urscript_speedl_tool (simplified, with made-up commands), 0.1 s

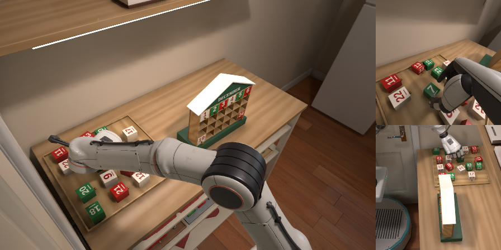R -294 776 588, -33 93 14, 37 -1 93, 36, tips 22 27 176, 21 106 178, 9 61 105, -14 57 94, -31 55 84. Base. Camera 852, 4 71 71, 100 -6 0

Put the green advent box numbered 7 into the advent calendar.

speedl(in_tool([-0.031, -0.008, 0.028, -0.31, 0.46, 0.79]), a=5)
rq_move(189)
set_thumb([0.000, 0.000, 0.000])
set_index([0.000, 0.000, 0.000])
set_middle([0.000, 0.000, 0.000])
set_ring([0.000, 0.000, 0.000])
set_little([0.000, 0.000, 0.000])
set_base([0.000, 0.000, 0.00])
